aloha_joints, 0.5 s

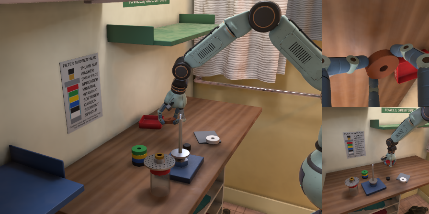R joints -7 30 91 -15 37 40, 575 36 77, 24 -10 -97, 89 -38 26, 45, tips 0 -20 134, 34 15 148, -31 14 147. Torso joints 229. Base. Camera 8 1182 599, 45 -83 -34, -88 -47 -1
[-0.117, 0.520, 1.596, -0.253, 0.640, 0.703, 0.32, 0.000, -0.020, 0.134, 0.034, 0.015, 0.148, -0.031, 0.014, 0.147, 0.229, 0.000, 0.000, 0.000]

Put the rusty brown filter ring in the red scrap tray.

[0.010, 0.822, 1.047, -0.109, 0.911, 0.473, 0.21, 0.000, -0.017, 0.133, 0.014, 0.009, 0.142, -0.012, 0.008, 0.140, 0.229, 0.000, 0.000, 0.000]
